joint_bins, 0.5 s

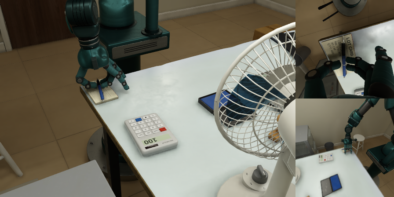R joints -55 37 117 -7 28 -108, 270 419 23, -11 3 -99, -97 23 11, 11, tips 0 -19 129, 35 84 143, 12 10 131, -12 10 131, -35 79 144. Camera 532 1214 543, -40 -72 -57, -88 48 0

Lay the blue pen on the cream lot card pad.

128 102 106 124 176 135 102 128 116 131 128 138 120 128 142 128 128 142 128 128 141 119
